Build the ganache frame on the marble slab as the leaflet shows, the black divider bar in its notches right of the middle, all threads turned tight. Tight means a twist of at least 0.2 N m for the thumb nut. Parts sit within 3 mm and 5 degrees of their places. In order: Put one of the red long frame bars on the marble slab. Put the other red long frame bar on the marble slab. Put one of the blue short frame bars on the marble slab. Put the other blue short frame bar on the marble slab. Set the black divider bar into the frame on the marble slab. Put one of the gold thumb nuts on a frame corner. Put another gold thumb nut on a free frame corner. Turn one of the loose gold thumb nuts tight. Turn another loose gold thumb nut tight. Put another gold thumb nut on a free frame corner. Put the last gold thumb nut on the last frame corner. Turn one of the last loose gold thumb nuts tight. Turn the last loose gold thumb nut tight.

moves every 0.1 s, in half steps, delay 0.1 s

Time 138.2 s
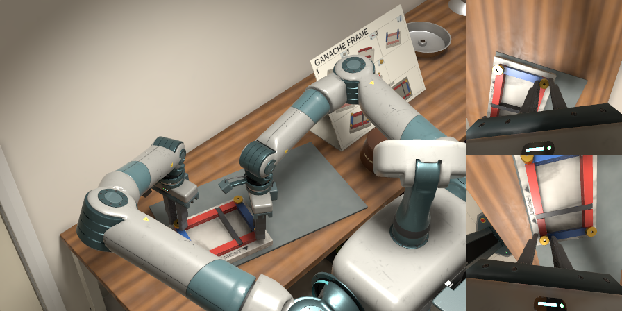C544 R511840524500600500482500598035e574759579 L458840530500600500419500559025e439740453

R502498500 L502498498500500500493
L502498498500500500504
hold
hold
R502498498500500500493
R502498498500500500504
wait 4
R502498498500548500500
R502498498500596500500 L502498498500506500500
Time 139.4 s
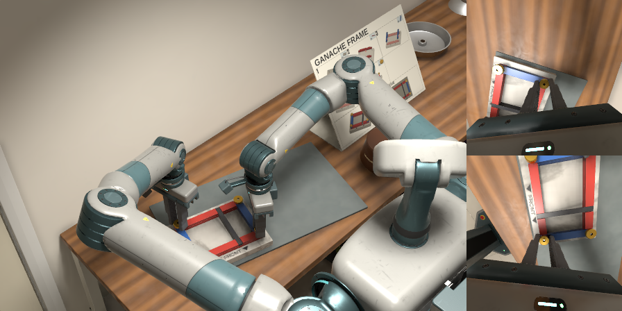C544 R511840524500600500486500599025e574759579 L458840530500600500419500559025e439740453

R502498498500632500500 L502498498500544500500
R502498498500644500500 L502498498500588500500e498512504
R502498498500648500500 L502498498500624500500
R502498496500650500500 L502498498500642500500
R502498496500650500500 L502498500500648500500
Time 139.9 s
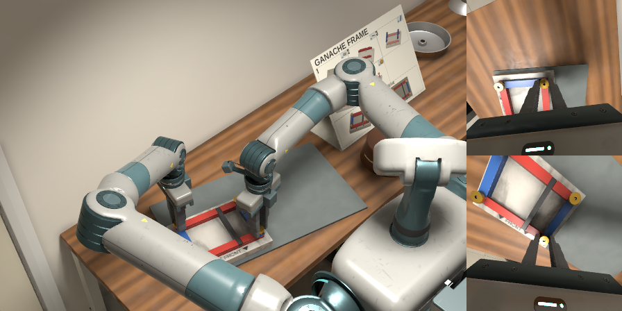C544 R511840524500600500581500558025e574762580 L458840530500600500475500597025e438742452

R502498496500650500500 L502498500500650500500
R502498496500650500500e498512498 L502498500500650500500
R500498496500652500500 L502498500500652500500e498518500
R500498496500652500500 L502498500500652500500
R500498496498652502500 L502498500500652500500
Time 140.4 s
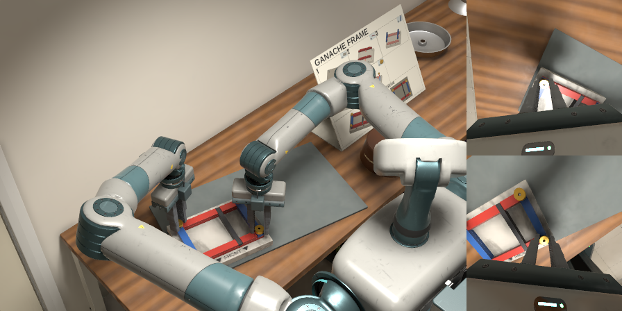C544 R511840524500600500590500457025e574764580 L458840529500600500573500568025e437745451

R500498496498650502500 L502498500500650500500
R500498496500650502500 L502498500500650500500e498516500
R498498496500650502500 L502498500500650498500
R498498496500652502500 L502500500500652498500
R498498496500652502500e500516498 L502500500500652498500e500514502
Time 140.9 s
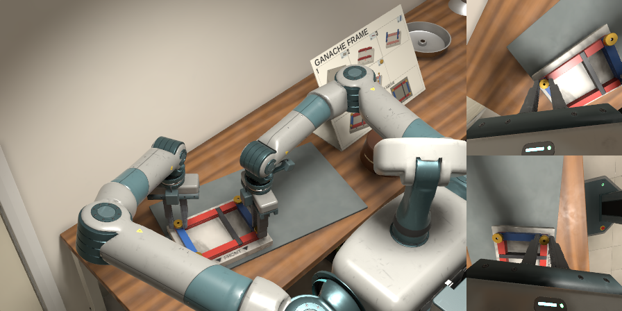C544 R512841524500600500506500400025e575768580 L457840529499600499595500469025e436748451

R498498496500652502500 L502500502502652498500
R498498498500650502500 L504500500500650498500
R498498498500650502500 L504500500500650498500
R498498498500650502500e500514498 L504500500500650500500
R498500498500652500500 L504500500500652498500
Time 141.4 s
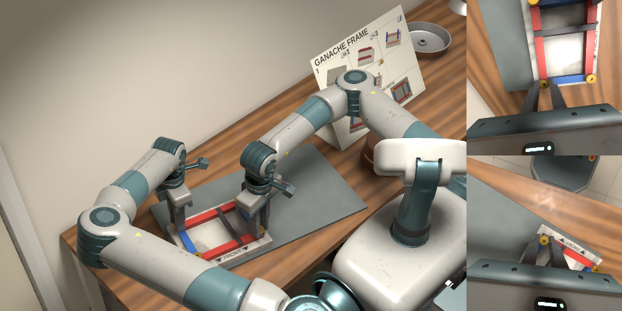C544 R512841524500600500422500438025e575771579 L457840530499600500530500405025e436751450

R498500498500652500500 L504500500500652498500e500512502
R498500498500652500500 L504500500500652500500
R500500500500648500500 L504500500500652500500
R500500500500612500500 L504500500500650500500
R500498500500566500510 L504500500500650500500e502508506
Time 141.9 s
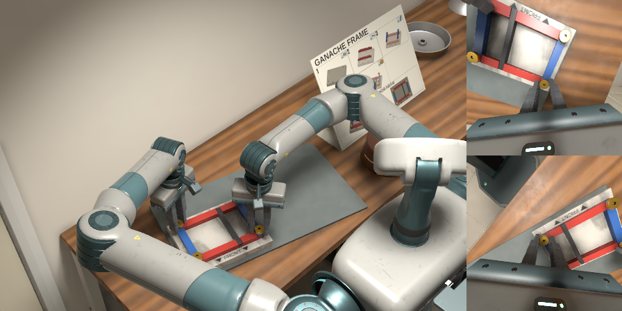C544 R511841524500600500408500539025e576774579 L457840530500600500423500436025e435753450

L504500498500616500500
L504500498500572500500
hold
R502498498 L502500498500510500510
hold
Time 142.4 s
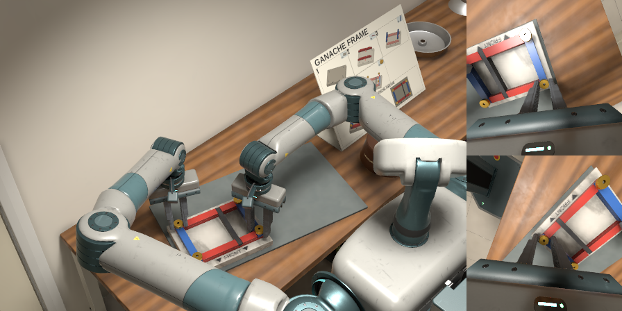C544 R511841524500600500411500545035e576775579 L458840530500600500404500472035e435753450

L502498500500500500500
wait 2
L502496498500452500500
R502498498500496500500 L502498498500406500500
R502498498500458500500 L502498498500370500500
R502498500500412500500 L502498498500356500500e502494504
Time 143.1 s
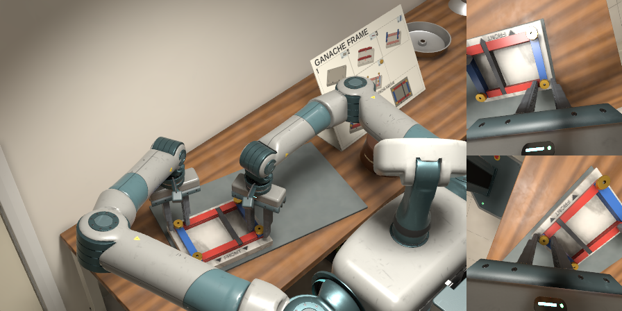C544 R511841524500600500410500544035e576775579 L458840530500600500417500445035e435753450

R500498500500374500500 L502498500500352500500
R502498500500358502500 L502496500500350500500
R502500498500352502500 L502498498500348500500
R502498500500350502500e498480502 L500498498500348500500e502492504
R500498498502350500500 L502498498500350500500
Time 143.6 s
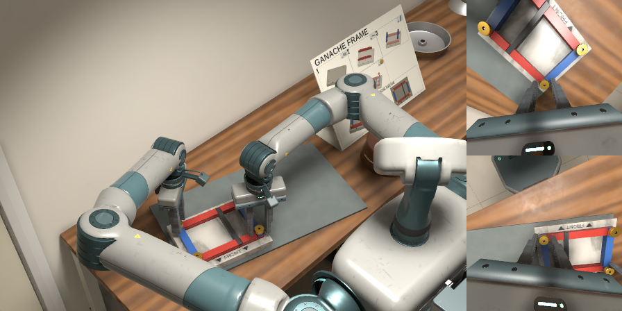C544 R511841524500600500409500458035e575772579 L458840530500600500506500400035e436751450

R502498500502350500500 L502496500500350500500
R502498498500350500500 L502498498500350500500
R502498498500348500500 L502498498500348500500e504492508
R502498498500348500500 L502498498500348500500
R502498498500348500500e502482504 L502496500500350500500
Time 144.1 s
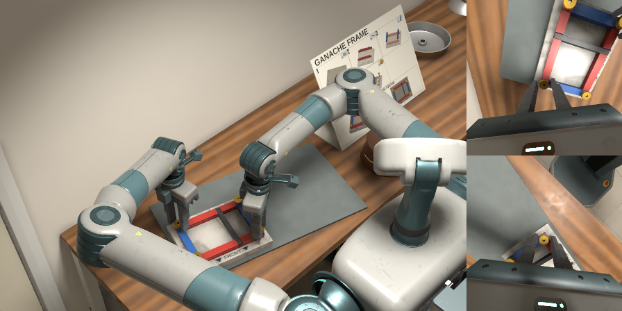C544 R511841524500600500493500400035e575768579 L458840530500600500590500457035e436749451

R502498500500350500500 L500498498500350500500
R502498500500350500500 L502498500500350500500
R502498500500350500500 L502498498500350500500e507486510
R502498498500350500500 L502498500500350502500
R502498498500348500500 L502496498500350502500
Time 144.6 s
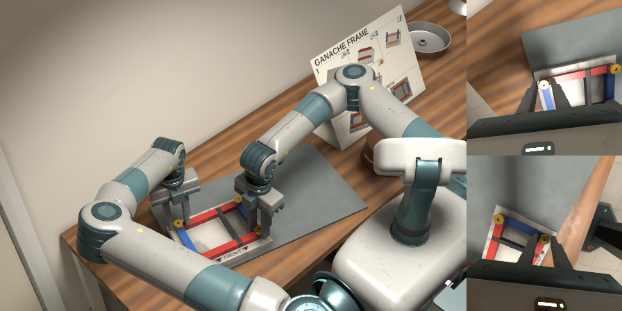C544 R511841524500600500584500446035e575765580 L458840530501600500581500558035e437746451

R502498498500348500500e498482500 L502496500500348500500
R500498498500348500500 L502498498500348500500
R500496500500350500500 L502498498500348500500
R502498498500350500500 L502498498500350500500
R502498500500350500500 L502498498500350500500
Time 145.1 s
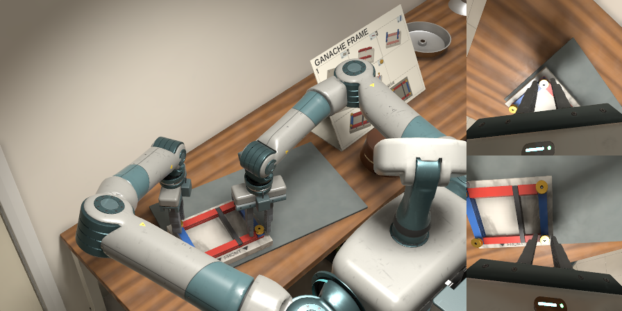C544 R511840524500600500588500547035e574762580 L458840530500600500488500599035e438743452

R502498500502350500500 L502498498500352500500e509484511
R502498500502350500500 L502498500500388500500
R502498498502350500500 L500496500500434500485
R502498498500382500500
R500498498500428500500 L500498498
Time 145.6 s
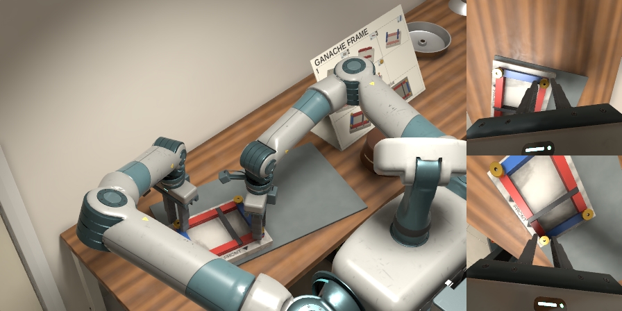C544 R511840524500600500494500600035e574760579 L458840530500600500420500560024e439740453

hold
R502498500500490500484
L502498498500500500494
hold
R502498498
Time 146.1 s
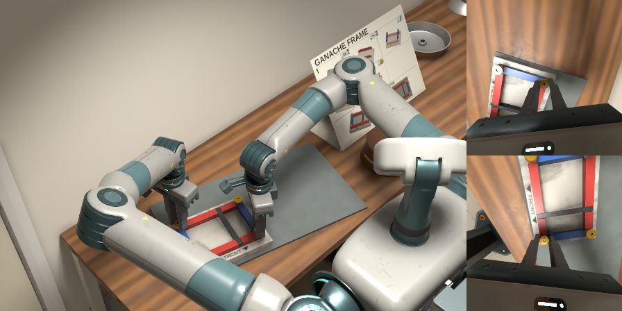C544 R511840524500600500481500598025e574760579 L458840530500600500419500559024e439740453

hold
R502498498500500500493
R502498498500500500504
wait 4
R502498498500548500500e502500502
R502498498500596500500 L502498498500504500500
R502498498500632500500 L502498498500542500500
R502498498500644500500 L502498498500588500500
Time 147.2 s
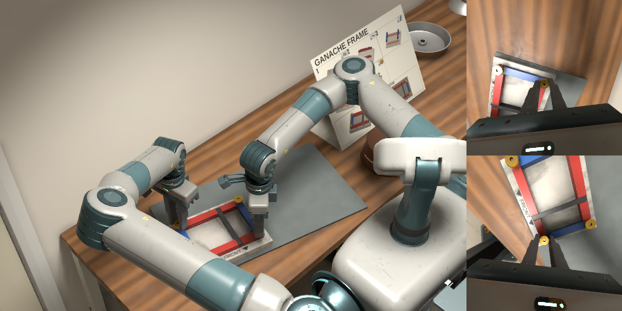C544 R511840524500600500531500595025e574760579 L458840530500600500427500568024e439740453

R502498498500648500500e500510500 L502498498500626500500
R502498496500650500500 L500498498500642500500
R502498496500650500500 L500498498500648500500e498518502
R502498496500650500500 L500498500500650500500
R502498496498650500500 L500498500500650502500
